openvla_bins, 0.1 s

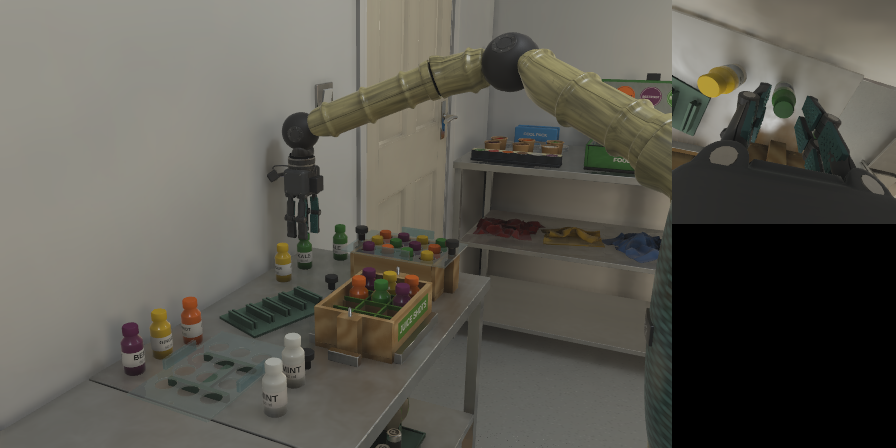R -78 9 1565, 1 96 30, 47 -27 84, 44. Base. Camera 1399, -1 -95 -30

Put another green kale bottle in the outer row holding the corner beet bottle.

129 129 129 128 128 128 99 128 128 128
